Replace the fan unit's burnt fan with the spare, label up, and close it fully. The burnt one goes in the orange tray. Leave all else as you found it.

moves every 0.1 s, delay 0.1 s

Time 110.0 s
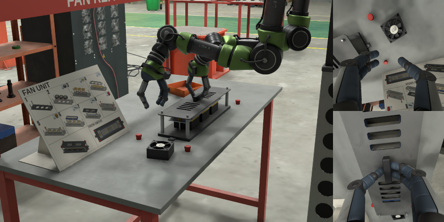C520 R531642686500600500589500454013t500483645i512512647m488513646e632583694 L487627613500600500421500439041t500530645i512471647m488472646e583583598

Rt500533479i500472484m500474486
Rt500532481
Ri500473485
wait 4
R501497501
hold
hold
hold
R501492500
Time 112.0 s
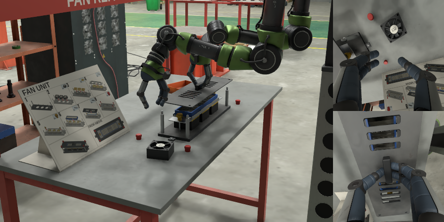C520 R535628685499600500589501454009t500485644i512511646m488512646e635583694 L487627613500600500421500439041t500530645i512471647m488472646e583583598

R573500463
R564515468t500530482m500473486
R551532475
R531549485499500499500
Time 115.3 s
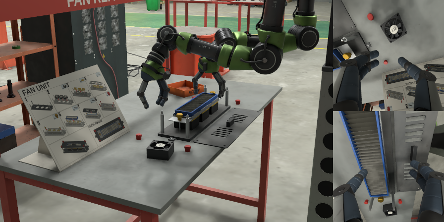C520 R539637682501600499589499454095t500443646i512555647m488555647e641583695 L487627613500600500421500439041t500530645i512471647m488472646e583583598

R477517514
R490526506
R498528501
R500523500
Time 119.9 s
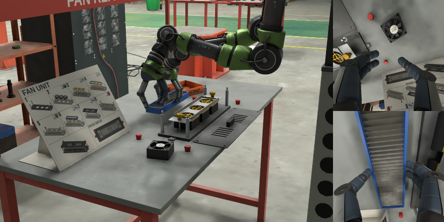C520 R500655714501600500589499454072t500455645i512544647m488544647e598574699 L487627613500600500421500439041t500530645i512471647m488472646e583583598

R501518499
R501509499
hold
hold
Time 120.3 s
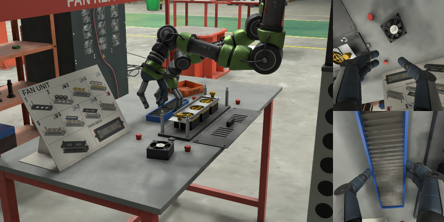C520 R500663714500600500589500454072t500455645i512544647m488544647e594572699 L487627613500600500421500439041t500530645i512471647m488472646e583583598

R502499500
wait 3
Rt500511499i500491499m500491499
Rt500504500i500497500m500497500
Rt500499500i500501500m500501500
R501497500t500498500i500502500m500502500
R501491500t500497500i500503500m500503500
R501484500t500496500i500504500m500504500
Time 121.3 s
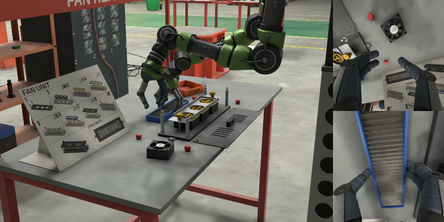C520 R500663714500600500589500454075t500453645i512545647m488545647e594572699 L487627613500600500421500439041t500530645i512471647m488472646e583583598

R501480500t500490500i500510500m500510500
R502482500
R502487500t500494500
hold
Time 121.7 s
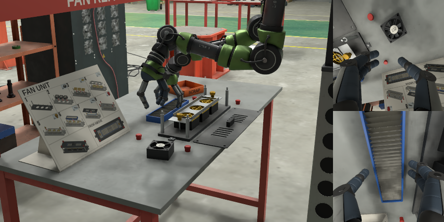C520 R500658714500600500589500454091t500445645i512553647m488553647e597573699 L487627613500600500421500439041t500530645i512471647m488472646e583583598

hold
hold
hold
R505495506500508500500t500509500i500492500m500492500 L501501508500504500500t500498500i500502500m500501500
R510490512500517500500t500512500i500488500m500488500 L500503517500510500500t500493498i500506499m500505499
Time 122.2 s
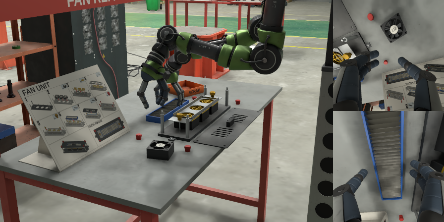C520 R500656714500600500589500454095t500443645i512556647m488556647e598574698 L487627613500600500421500439041t500530645i512471647m488472646e583583598

R516485519500527500500t500512500i500488500m500488500 L499506532500518500500t500497500i500502500m500502500
R520481524500534500500t500512500i500488500m500488500 L497509543500525500500t500492498i500506499m500507499
R521479527500539500500t500512500i500488500m500488500 L496511554501531500500t500502501i500499501m500499501
R522478528500541500500t500512500i500488500m500488500 L496513560501535500500t500503501
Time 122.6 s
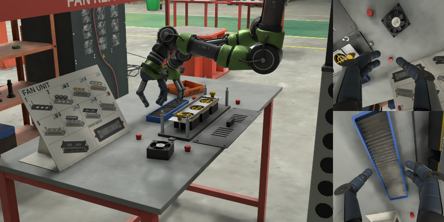C520 R504653719500600499574499433070t500456646i512543647m488543647e601575699 L486628622500600499412500453033t500525645i512475646m488475646e582583599

R522478528500541500500t500512500i500488500m500488500 L496513563501537501500
R522477528501541500500t500503500i500498500m500498500 L495513563501537501500i500498500m500498500
R522477527501541499500t500507498i500495499m500495499 L496513561501536501500
R522477527500540499500t500501500i500499500m500499500 L496512557501534500500
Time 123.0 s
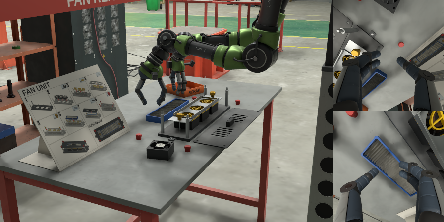C520 R511645728499600499536499407045t500469646i512531647m488531647e602576700 L484633642500600499400500492037t500528646i512474647m488474647e578582602

R521478526500539499500t500506499i500495499m500495499 L497510548501529500500
R520480524500536499500t500501501i500497500m500498500 L497508538501523500500
R517484520500529499500t500503500m500497500 L498505528501517501500
R513488514500521499500t500507498i500494499m500494499 L500504520501512501500
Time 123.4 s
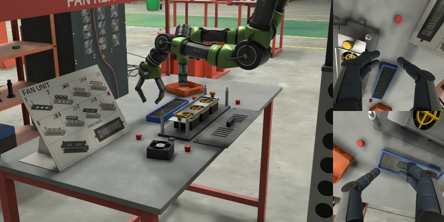C520 R517638737499600499492499400038t500473645i512528646m488528646e601575703 L482637659500600499404500526038t500528646i512473647m488473647e572581607

R508492509500513499500t500499500i500500501m500499500 L500502513501507500500
R505495504500508499500 L501501507500504500500
Ri500502501m500502501
L501500500500501500500
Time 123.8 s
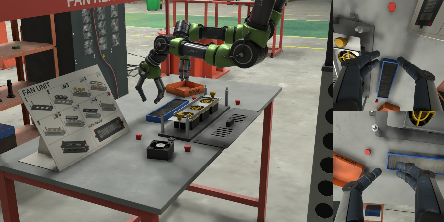C520 R521635741500600499472499404035t500474645i512526647m488526646e600574704 L482638665500600500407500537038t500528646i512473647m488473647e570581609

R501499500
hold
hold
L501499500 B496500500
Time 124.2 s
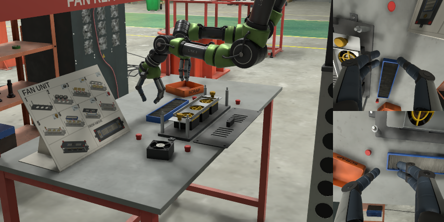C520 R521635741500600499471499404037t500472645i512527647m488527647e600574704 L482638665500600500407500538038t500528646i512473647m488473647e570581609

B484501500
R502498499 B468502499
R505496497501500501500 B454503499
B446503499
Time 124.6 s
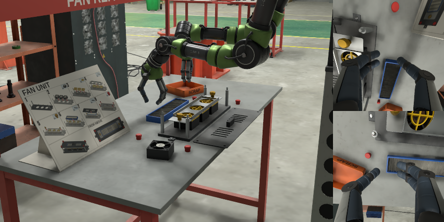C520 R525636739501600499471499404037t500472645i512527647m488527647e606574701 L486639663500600499407501538038t500528646i512473647m488473647e576581606

B445503499
B451503499
B463502500
B479501500
